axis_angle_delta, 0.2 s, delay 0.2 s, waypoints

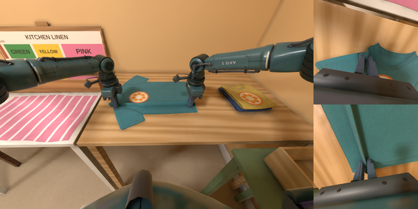R 540 -220 14, 0 0 -100, 100 -8 0, 10. L 570 150 14, 0 0 -100, 100 -8 0, 9. Base. Head -6 41. Camera 112 -8 403, 75 -7 -66, -10 -100 0

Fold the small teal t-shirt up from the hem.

right position: 0.0 0.0 -0.4; rotation: -0.55 -0.08 0.83 0.6; gripper: 0.7
left position: 0.0 0.0 -0.4; rotation: 0.34 0.45 0.83 0.8; gripper: 0.6
base: 0.0 0.0 0.0
head: -0.4 0.7
